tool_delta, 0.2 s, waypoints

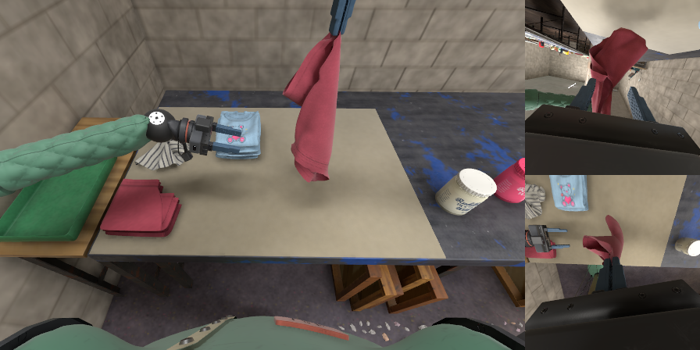R 142 168 487, 0 100 9, 97 -2 25, 3. L -74 458 481, 97 26 -1, 1 0 100, 58. Base. Head 0 52. Camera 1521, 0 79 62, 100 0 0

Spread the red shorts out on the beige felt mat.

R500500500500500501502 L500500499499501499499 B500500500
